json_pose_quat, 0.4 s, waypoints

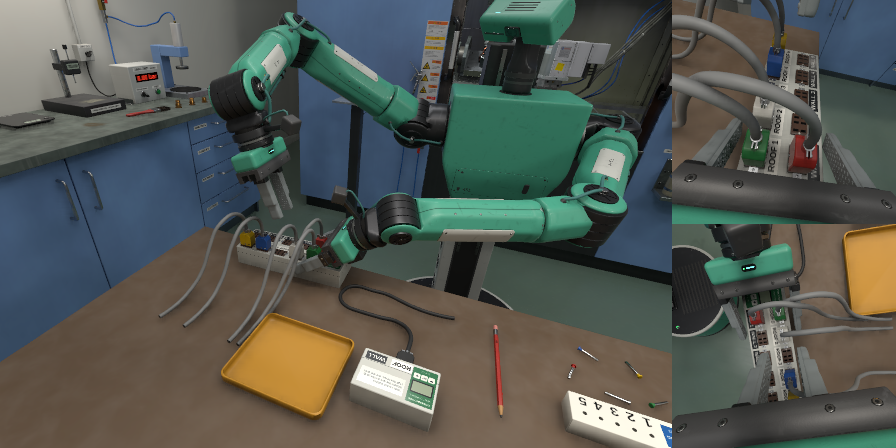R 586 -460 147, 3 34 -94, 100 -10 0, 30. L 565 -411 37, -8 -81 -58, -100 10 0, 92. Camera 1148 -218 460, -84 -20 -50, -25 97 3
{"right": {"position": [0.586, -0.460, 0.147], "rotation": [0.117, -0.729, -0.662, -0.127], "gripper": 0.030}, "left": {"position": [0.565, -0.411, 0.037], "rotation": [0.339, 0.598, -0.658, 0.308], "gripper": 0.092}}

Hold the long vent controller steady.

{"right": {"position": [0.578, -0.548, 0.165], "rotation": [0.169, -0.718, -0.651, -0.179], "gripper": 0.033}, "left": {"position": [0.563, -0.419, 0.037], "rotation": [0.335, 0.601, -0.660, 0.303], "gripper": 0.056}}
